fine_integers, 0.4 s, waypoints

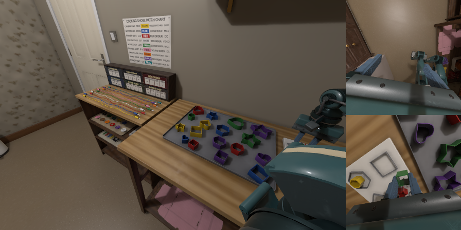R 136 -664 95, 1 0 -100, 99 16 1, 27. L 332 434 296, 0 0 -100, 0 -100 0, 110. Base. Head -32 33. Camera 105 -47 474, 71 -44 -55, -53 -85 0
13588,-66370,9516,20376,23831,63,2689,33248,43415,29570,31415,24,4,11000,0,0,0,-5591,5769

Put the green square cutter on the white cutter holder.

7688,-64771,7978,17129,26324,152,1701,33243,43420,29593,31414,23,9,11000,-2,6,1,-5585,5770
